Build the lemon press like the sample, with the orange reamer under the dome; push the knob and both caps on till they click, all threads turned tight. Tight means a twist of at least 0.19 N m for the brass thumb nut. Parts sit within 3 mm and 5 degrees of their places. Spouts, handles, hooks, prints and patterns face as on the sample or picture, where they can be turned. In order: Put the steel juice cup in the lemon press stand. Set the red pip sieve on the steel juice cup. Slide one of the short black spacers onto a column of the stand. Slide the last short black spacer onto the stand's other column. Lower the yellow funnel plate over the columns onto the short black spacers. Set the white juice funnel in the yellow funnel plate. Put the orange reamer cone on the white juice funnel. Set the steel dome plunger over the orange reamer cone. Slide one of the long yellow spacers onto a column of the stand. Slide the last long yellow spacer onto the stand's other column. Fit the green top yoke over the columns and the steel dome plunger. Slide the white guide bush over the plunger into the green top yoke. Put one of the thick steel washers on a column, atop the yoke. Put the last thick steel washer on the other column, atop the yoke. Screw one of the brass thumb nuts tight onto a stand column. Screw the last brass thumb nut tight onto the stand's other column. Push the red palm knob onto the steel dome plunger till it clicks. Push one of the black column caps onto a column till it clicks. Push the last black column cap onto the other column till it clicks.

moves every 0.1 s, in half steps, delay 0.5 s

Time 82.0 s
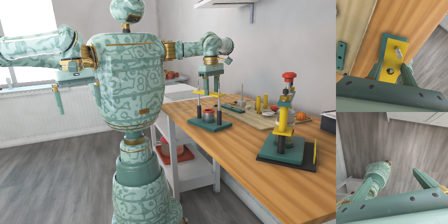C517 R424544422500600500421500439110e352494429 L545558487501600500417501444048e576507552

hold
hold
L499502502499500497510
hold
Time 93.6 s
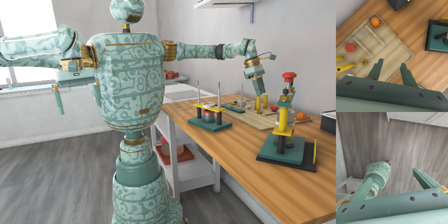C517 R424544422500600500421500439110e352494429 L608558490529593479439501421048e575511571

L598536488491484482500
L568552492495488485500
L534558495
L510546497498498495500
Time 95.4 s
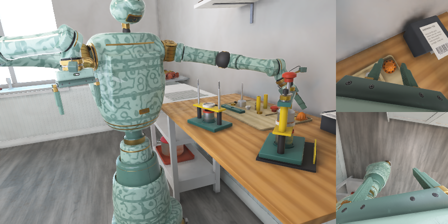C517 R424544422500600500421500439110e352493429 L648575485553581476458501409048e574521554

hold
L500498500500500500495
hold
hold
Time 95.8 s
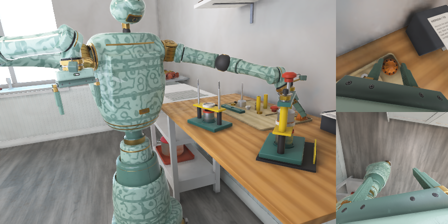C517 R424544422500600500421500439110e352493429 L649585485553582476458501409048e572525551

L498498499500500500495
hold
L500498500500500500495
hold
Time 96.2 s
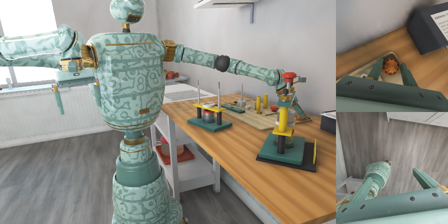C517 R424544422500600500421500439110e352493429 L649586485553581476458501409042e572525551

L500498500500500500495
hold
hold
hold
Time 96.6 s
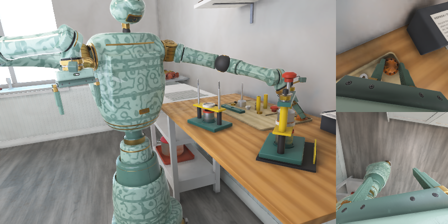C517 R424544422500600500421500439110e352493429 L649586485553582477458501409034e572525551

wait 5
L496476499
L487452500500496500500
L458440500497488501500
L425444501499480502500
L411446501500474500500
L407446499500472500500e506476519
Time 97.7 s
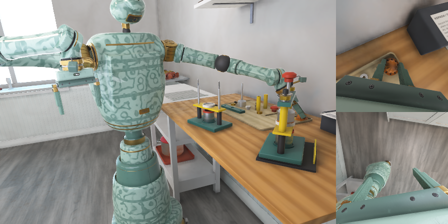C517 R424544422500600500421500439110e352493429 L649585485553582477458501409033e573524551

L407448499502472501500
L406448501501472503500
L404448500501472503500
L404448500501472503500
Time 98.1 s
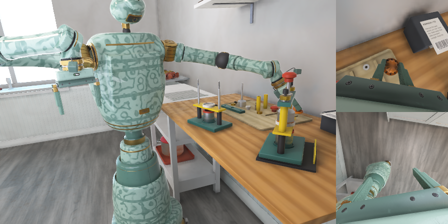C517 R424544422500600500421500439110e352493429 L637573485555581481468500405033e575520560

L404446500502472501500
L404446500502472501500
L403446498502472501500
L403448498501472503500
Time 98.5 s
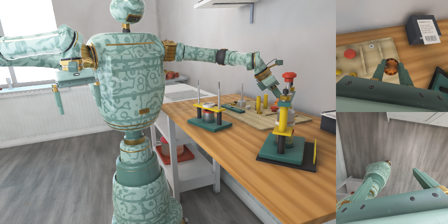C517 R424544422500600500421500439110e352493429 L618562485558581492488499401033e575515560

L403446498499474502500
L403446500500474500500e483392445
Re502500501 L404446502502472501500e471376443
L404444502502470501500e456370444
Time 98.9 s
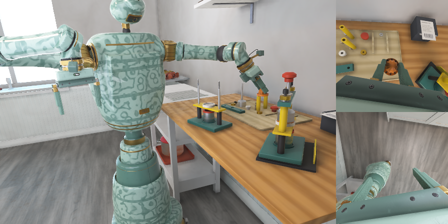C517 R424544422500600500421500439110e352493429 L597550484558581504508499400033e576509552

L404444502501470503500
L402444502501470503500
L402448502501472503500
L403454500500472500500
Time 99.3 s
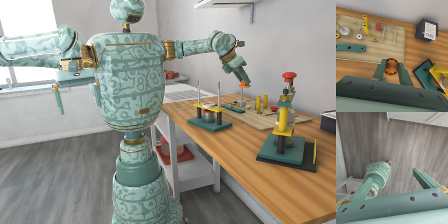C517 R424544422500600500421500439110e352493429 L577539484557581514526498404033e572488541

L410486498500474500500
L420528498499478502500
L451570500499486502500e491532454
L481596500e514562460
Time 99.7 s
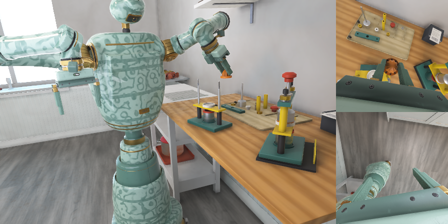C517 R424544422500600500421500439110e352493429 L556528484552582525546498411033e560466531

L496606501e521576465
L498600499e519574471
L497582501e515562480
L499560502
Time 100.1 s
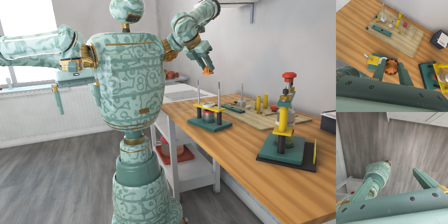C517 R423544422500600500421500439110e352493429 L539529483547582533560498420033e551462521

L499536502500500500500
L500518500
hold
L500502500
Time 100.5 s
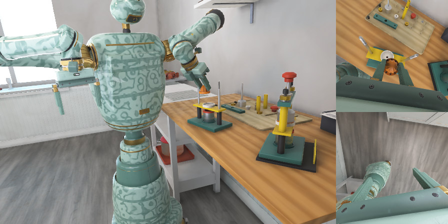C517 R424544422500600500421500439110e352493429 L537550483547582534561498421033e555477514

hold
hold
hold
L513500524
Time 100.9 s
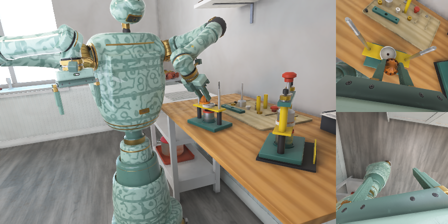C517 R424544422500600500421500439110e352493429 L537558483547582534561498421033e556481513

L527502543
L530508547
L523514538
L510520520
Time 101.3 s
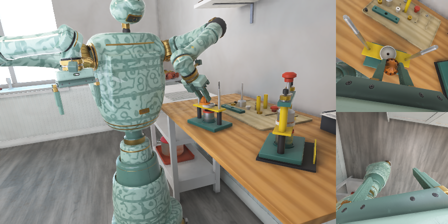C517 R424544422500600500421500439110e352493429 L538558483547582534561498421033e556481513

L502522505
L500516500
hold
hold
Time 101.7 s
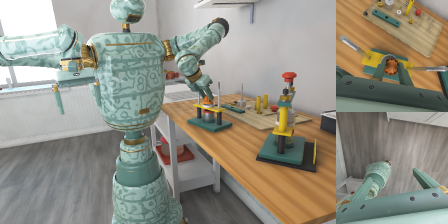C517 R424544422500600500421500439110e352493429 L543560492547582534561498421033e561482520

L499500502
hold
hold
hold
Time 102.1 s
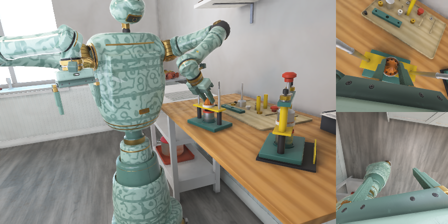C517 R424544422500600500421500439110e352493429 L543563492547582534561498421033e562484520

L500500500500500500511
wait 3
L501490503
L503468503
L514446509
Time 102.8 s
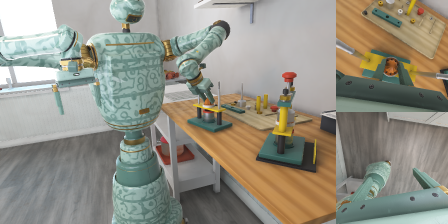C517 R424544422500600500421500439110e352493429 L543563492547582534561498421044e562484520

L538434524
L565438538500502500500
L587458543500504500500
L599480545502508501500e542520599
